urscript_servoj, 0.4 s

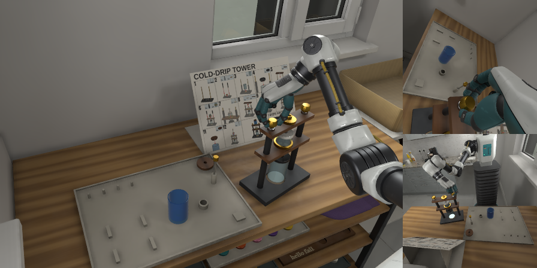R joints 55 28 73 59 -111 -53, 569 -349 277, 0 0 -100, 45 89 0, 22, tips 16 28 124, 23 65 125, 6 65 125, -10 40 64, -21 39 57. Torso joints 372. Base. Camera 11 274 825, 66 -45 -60, -54 -84 4
servoj([0.9673, 0.4914, 1.2783, 1.0261, -1.9435, -0.9290])
rq_move(197)
set_thumb([0.016, 0.028, 0.124])
set_index([0.023, 0.065, 0.125])
set_middle([0.006, 0.065, 0.125])
set_ring([-0.010, 0.040, 0.064])
set_little([-0.021, 0.039, 0.057])
set_torso([0.372])
set_base([0.000, 0.000, 0.0000])

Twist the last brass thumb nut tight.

servoj([0.8394, 0.5126, 1.4952, 0.9281, -1.8111, -0.5592])
rq_move(236)
set_thumb([0.016, 0.035, 0.123])
set_index([0.024, 0.063, 0.124])
set_middle([0.006, 0.062, 0.124])
set_ring([-0.010, 0.040, 0.060])
set_little([-0.021, 0.039, 0.053])
set_base([0.000, 0.000, 0.0004])
